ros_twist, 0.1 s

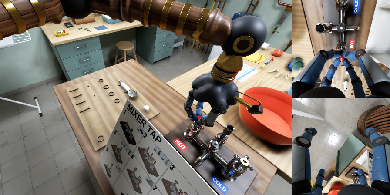R 557 -415 323, 0 0 -100, 0 100 0, 195, tips 0 -110 179, 109 0 179, 0 109 179, -109 0 179. L 755 226 174, 0 0 -100, -50 -86 0, 15, tips 0 19 178, 17 0 178, 0 -16 178, -18 1 178. Base. Camera 439 43 569, 32 62 -71, 91 -41 4

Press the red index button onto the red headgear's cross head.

right_twist: {linear: {x: 0.001, y: -0.003, z: -0.002}, angular: {x: 0.00, y: 0.00, z: 0.00}}
right_gripper: {position: 0.195}
right_thumb: {thumb_x: 0.000, thumb_y: 0.000, thumb_z: 0.000}
right_index: {index_x: 0.000, index_y: 0.000, index_z: 0.000}
right_middle: {middle_x: 0.000, middle_y: 0.000, middle_z: 0.000}
right_ring: {ring_x: 0.000, ring_y: 0.000, ring_z: 0.000}
left_twist: {linear: {x: 0.004, y: -0.002, z: -0.011}, angular: {x: 0.00, y: 0.00, z: 0.00}}
left_gripper: {position: 0.000}
left_thumb: {thumb_x: 0.000, thumb_y: 0.000, thumb_z: 0.000}
left_index: {index_x: 0.000, index_y: 0.000, index_z: 0.000}
left_middle: {middle_x: 0.000, middle_y: 0.000, middle_z: 0.000}
left_ring: {ring_x: 0.000, ring_y: 0.000, ring_z: 0.000}
cmd_vel: {linear: {x: 0.000, y: 0.000}, angular: {z: 0.00}}
